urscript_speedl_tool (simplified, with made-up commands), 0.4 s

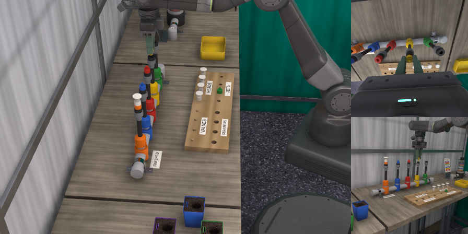R -93 828 1408, 0 100 0, 10 0 100, 18. Base. Camera 1063, -1 62 78, 100 1 0

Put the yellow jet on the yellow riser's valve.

speedl(in_tool([0.001, -0.001, 0.026, 0.00, 0.00, 0.00]), a=5)
rq_move(226)
set_base([0.000, 0.000, 0.000])
